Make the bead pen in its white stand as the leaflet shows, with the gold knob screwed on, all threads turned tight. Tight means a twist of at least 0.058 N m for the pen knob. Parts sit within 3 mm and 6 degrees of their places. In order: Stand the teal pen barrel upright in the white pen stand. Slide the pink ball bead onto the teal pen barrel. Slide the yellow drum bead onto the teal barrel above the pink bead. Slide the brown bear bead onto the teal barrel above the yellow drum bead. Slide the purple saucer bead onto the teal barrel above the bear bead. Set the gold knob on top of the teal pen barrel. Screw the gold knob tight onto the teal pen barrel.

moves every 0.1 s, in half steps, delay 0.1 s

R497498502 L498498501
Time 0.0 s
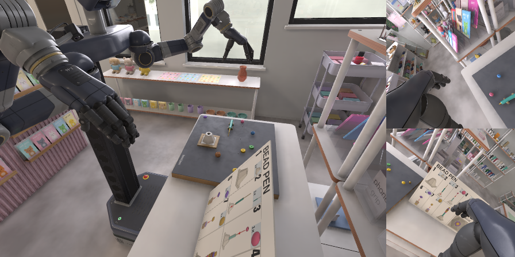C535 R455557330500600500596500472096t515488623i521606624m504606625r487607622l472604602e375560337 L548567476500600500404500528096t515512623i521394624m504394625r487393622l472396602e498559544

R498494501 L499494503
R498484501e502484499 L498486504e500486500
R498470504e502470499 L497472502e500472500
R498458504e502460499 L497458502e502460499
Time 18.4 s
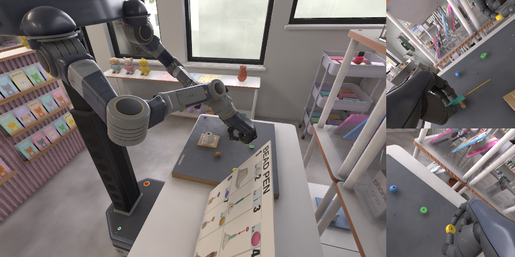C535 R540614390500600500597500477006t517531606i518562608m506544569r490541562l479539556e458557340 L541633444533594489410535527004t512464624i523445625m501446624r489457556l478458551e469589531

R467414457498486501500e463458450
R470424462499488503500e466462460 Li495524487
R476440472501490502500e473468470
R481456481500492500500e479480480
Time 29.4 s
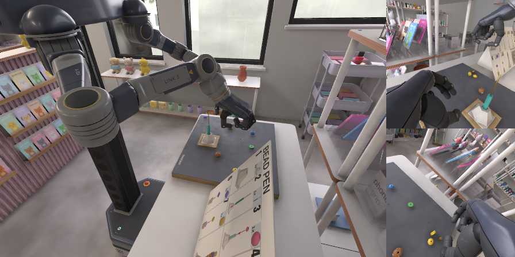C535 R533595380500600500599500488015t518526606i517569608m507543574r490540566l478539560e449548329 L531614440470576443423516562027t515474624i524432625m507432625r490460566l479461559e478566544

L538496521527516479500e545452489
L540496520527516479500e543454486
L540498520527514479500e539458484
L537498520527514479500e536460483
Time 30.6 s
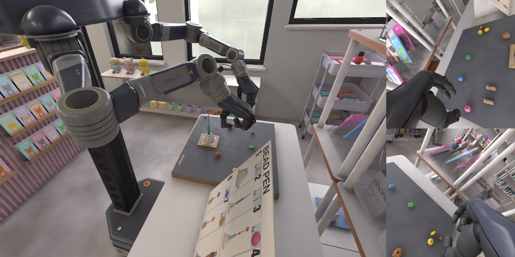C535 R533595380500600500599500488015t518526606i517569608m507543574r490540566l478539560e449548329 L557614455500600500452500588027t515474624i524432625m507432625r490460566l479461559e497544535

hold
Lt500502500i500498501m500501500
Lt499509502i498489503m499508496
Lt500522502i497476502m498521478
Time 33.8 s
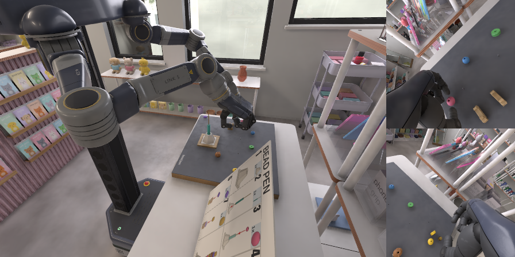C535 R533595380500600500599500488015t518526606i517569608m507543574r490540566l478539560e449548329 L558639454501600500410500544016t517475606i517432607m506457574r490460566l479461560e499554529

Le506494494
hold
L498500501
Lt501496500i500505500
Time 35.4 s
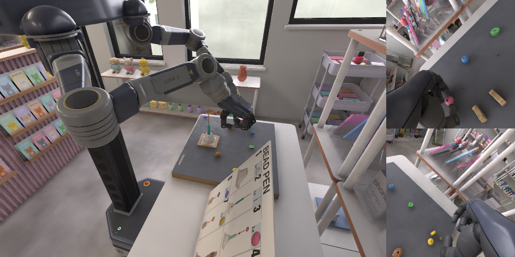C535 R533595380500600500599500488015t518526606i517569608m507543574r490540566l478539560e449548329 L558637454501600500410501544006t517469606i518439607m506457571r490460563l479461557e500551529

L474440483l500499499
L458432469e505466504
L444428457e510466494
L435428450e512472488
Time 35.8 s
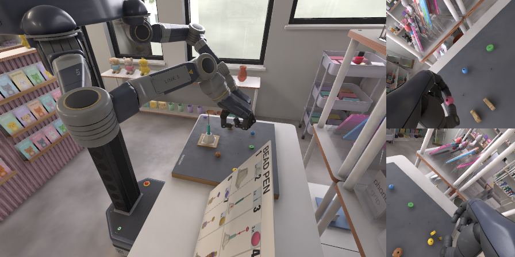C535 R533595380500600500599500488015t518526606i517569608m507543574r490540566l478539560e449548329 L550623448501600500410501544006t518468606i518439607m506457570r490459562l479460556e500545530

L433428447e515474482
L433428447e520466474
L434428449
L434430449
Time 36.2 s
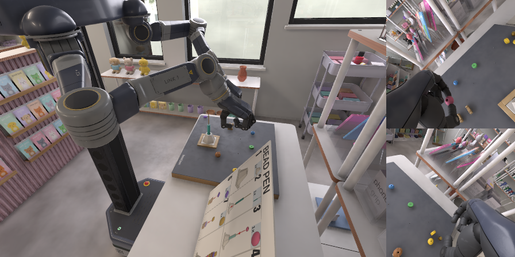C535 R533595380500600500599500488015t518526606i517569608m507543574r490540566l478539560e449548329 L535607437501600500410501544006t518468606i518439607m506457570r490459562l479460556e504538526

L430434446
L428448446e525476445
L429466444e526486435
L438484451e520496437
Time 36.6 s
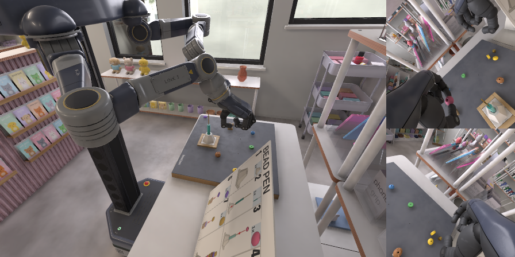C535 R533595380500600500599500488015t518526606i517569608m507543574r490540566l478539560e449548329 L520596425501600500410501544006t518468606i518439607m506457570r490459562l479460556e509534514

L450496463e516502449
L468500477
hold
L496500500
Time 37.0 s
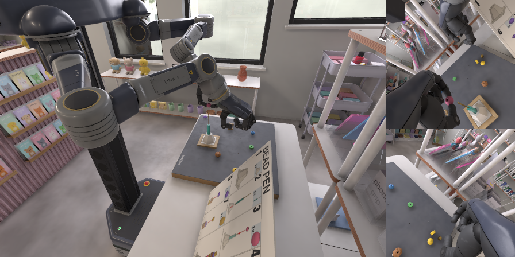C535 R533595380500600500599500488015t518526606i517569608m507543574r490540566l478539560e449548329 L513596419501600500410501544006t518468606i518439607m506457570r490459562l479460556e511534506

hold
hold
L497506499500500504500
L498514497502500508500
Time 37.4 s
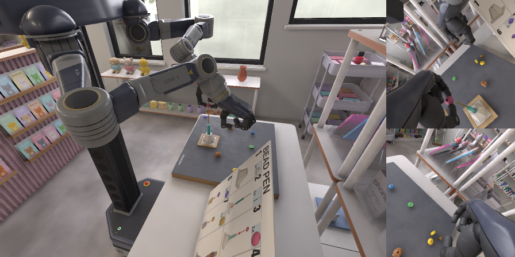C535 R533595380500600500599500488015t518526606i517569608m507543574r490540566l478539560e449548329 L513596419499600500410499544006t518468606i518439607m506457570r490459562l479460556e511534506

L499514498502500508500
L497512499501502506500
L497510499
L498510501
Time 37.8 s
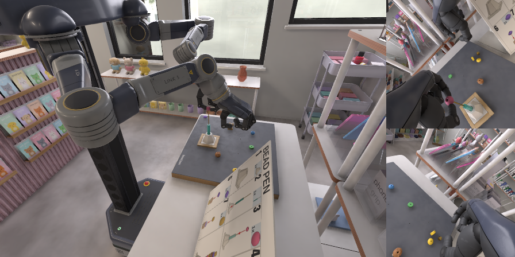C535 R533595380500600500599500488015t518526606i517569608m507543574r490540566l478539560e449548329 L513599418495600502411494545006t518468606i518439607m506457570r490459562l479460556e511536506

L498508501
L498506501
L498506501
L498508501
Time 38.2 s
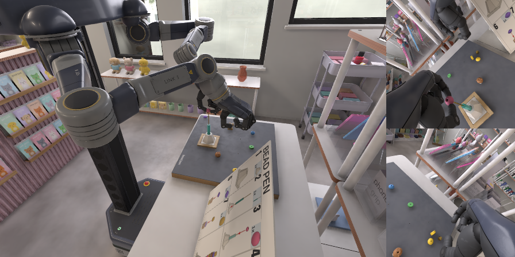C535 R533595380500600500599500488015t518526606i517569608m507543574r490540566l478539560e449548329 L513601418495600502411495545006t518468606i518439607m506457570r490459562l479460556e511537505

L498514504491498501500
L499524505485498502500e491524528
L499534505489500502500e493524523
L499540505494500501500e493530511
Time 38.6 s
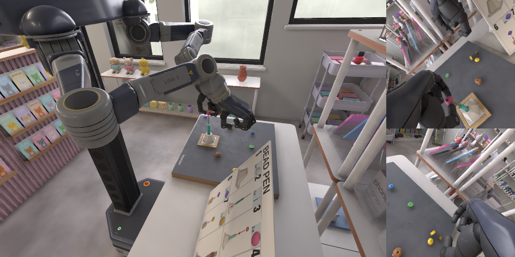C535 R533595380500600500599500488015t518526606i517569608m507543574r490540566l478539560e449548329 L513606419494600495411497545006t518468606i518439607m506457570r490459562l479460556e510542509

L499542503e495528503
L501540502e497520499
L498530501
L498520501
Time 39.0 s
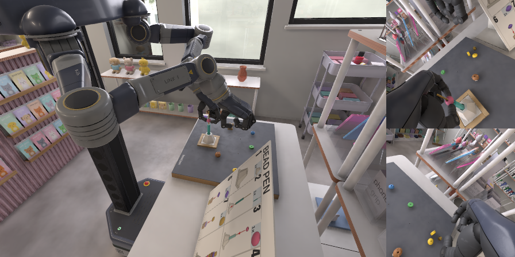C535 R533595380500600500599500488015t518526606i517569608m507543574r490540566l478539560e449548329 L513615419493600494411497545006t518468606i518439607m506457570r490459562l479460556e509547510

L499510503
hold
hold
hold
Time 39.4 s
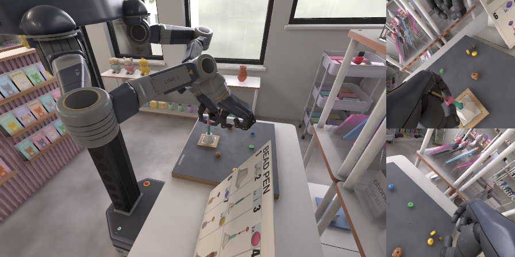C535 R533595380500600500599500488015t518526606i517569608m507543574r490540566l478539560e449548329 L513616419493600494411497545006t518468606i518439607m506457570r490459562l479460556e509548510

R504524495494510501500t500498500i500501500 Li500501500
R511550491490520503500 L499498505t500500499i500501500
R517566490487526505500t499499500 L510496524t500502500i500499500
R520572486484528505500e539518537 L524494544501500497500t500504501i500497500
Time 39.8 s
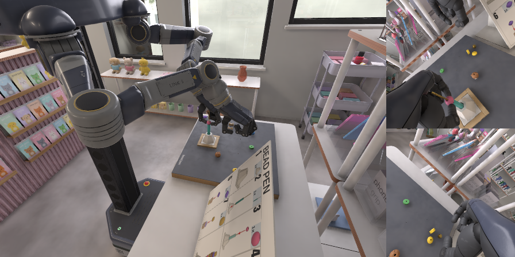C535 R536605378497600494597502476017t517524606i517569608m507543574r490540566l478539560e454551333 L514616421493600494411497545006t518469606i518439608m506457570r490459562l479460556e508547512

R519574489484530505500e540520544 L545488555502500496500t500505502i500495500
R518572487484530505500e542524550 L559482556502500496500t499504500i499494500m500500501r500500501l500500501
R518572487484528505500e539526553 L571476548503500498500m500500503r500500502l500500502
R515568486486526504500e537524555 L579474539503500498500i499497500m500500504r500501503l500501503
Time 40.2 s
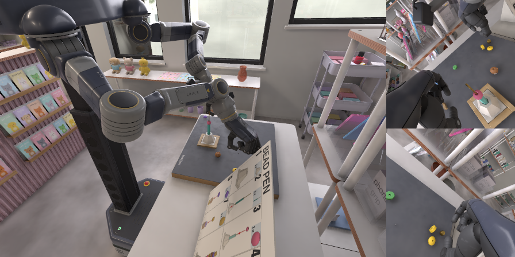C535 R540621374490598484589502455017t517525606i517570608m507543574r490540566l478539560e462556343 L527613433496600496410498545014t517474606i517433608m506457571r490459563l479460557e505540523

R508556490488522503500e529522548 L583472534502500496500r500500502
R502540496492516502500 L582472532502500496500r500500502
R500520500496508500500 L581470533504500495500e496470505
L578472533e498474501
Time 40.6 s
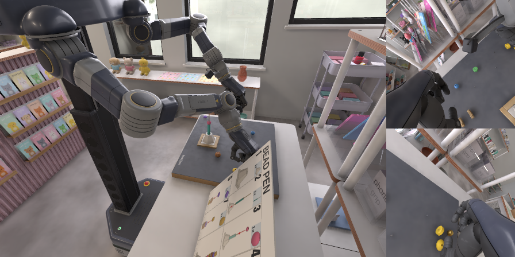C535 R542631373485597479583500444017t517525606i517570608m507543574r490540566l478539560e466560351 L546607440498600498411499545015t517474606i517431608m506457574r490459565l478461559e503533527

L568476527502500496500e501482497
R497498499500500500500 L555480521
L532486511501500497500
hold
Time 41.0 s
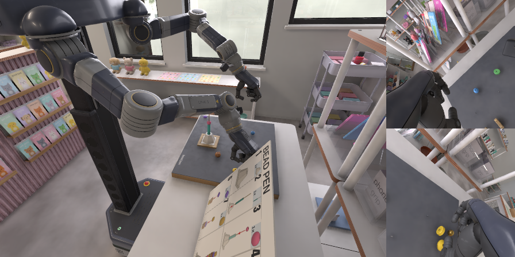C535 R542631373486597479583500444017t517525606i517570608m507543574r490540566l478539560e466560351 L558603445500600499411500545015t517474606i517431608m506457574r490459566l478461559e503530527

hold
hold
hold
hold
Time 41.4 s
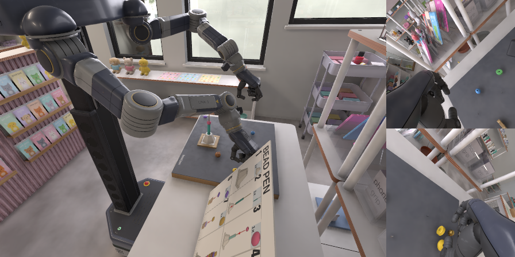C535 R542631373486597479583500444017t517525606i517570608m507543574r490540566l478539560e466560351 L558603445500600499411500545015t517474606i517431608m506457574r490459566l478461559e503530527

hold
R496500498 L496500498
hold
R497498499
hold
R497500499500502500500
R497514499500508500500
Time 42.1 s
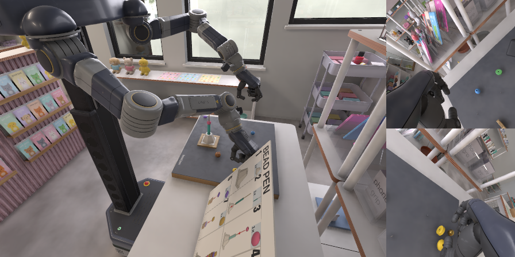C535 R541631373485597479583500444017t517525606i517570608m507543574r490540566l478539560e466560351 L558603445500600499411500545015t517474606i517431608m506457574r490459566l478461559e503530527

R498526501500514500500
R498528501
R498524501500504500500
R497518499
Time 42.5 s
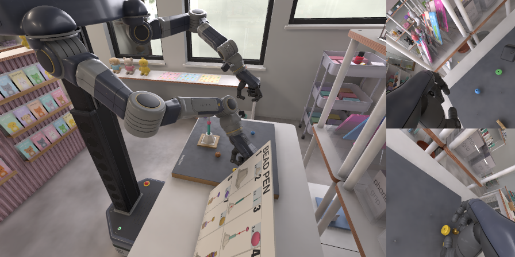C535 R542636373484597480578500438017t517525606i517570608m507543574r490540566l478539560e467563355 L558603445500600499411500545015t517474606i517431608m506457574r490459566l478461559e503530527

R497514499
hold
hold
Rt500504500i500496500
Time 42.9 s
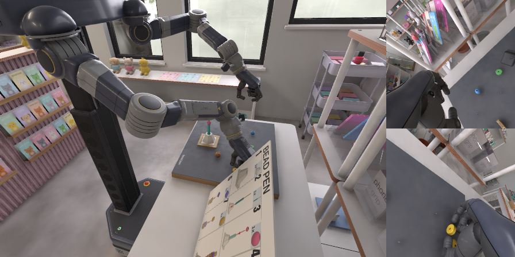C535 R541639373483597480578500438017t517525606i517570608m507543574r490540566l478539560e467564356 L558603445500600499411500545015t517474606i517431608m506457574r490459566l478461559e503530527

R497498499t501505500i501495500
hold
Ri501495500
Ri500495500
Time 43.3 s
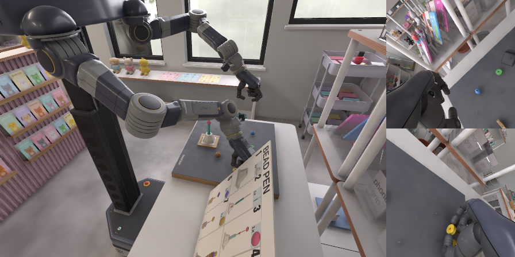C535 R541639373484597480578500438010t518529606i518565608m507543574r490540566l478539560e467564355 L558603445500600499411500545015t517474606i517431608m506457574r490459566l478461559e503530527

Rt500501500i500495500
Rt500499500i500499500
Rt500500499i500499499m500500498r500500498l501500498
R496496500m500500497r500500497
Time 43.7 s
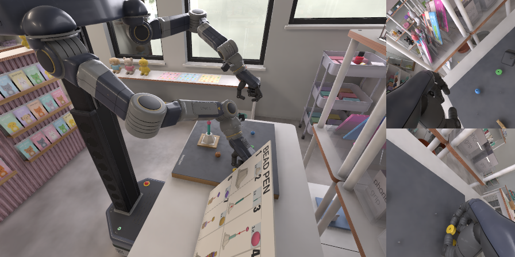C535 R542639373484597480578500438009t518529606i518562608m507543574r490540566l478539560e467564355 L558603445500600499411500545015t517474606i517431608m506457574r490459566l478461559e503530527

R496484500506500494500t500503499i500498499m500500497l501500497
R495468499514498489500m500500497r499500497
R490454503523498484500t500502500l500501498e469488449
R483448515528498481500e463490445
